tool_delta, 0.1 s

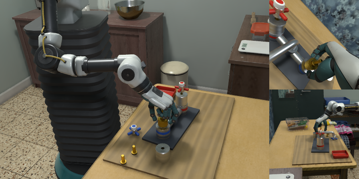R 62 588 798, 0 100 0, 97 0 -25, 41, tips 15 19 124, 23 75 126, 6 75 126, -10 40 65, -22 40 58. Base. Camera 682, -3 50 87, 100 7 0

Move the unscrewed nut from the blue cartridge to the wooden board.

R500500501501500547501t500500500i500500500m500500500r500500501l500500500 B500500500
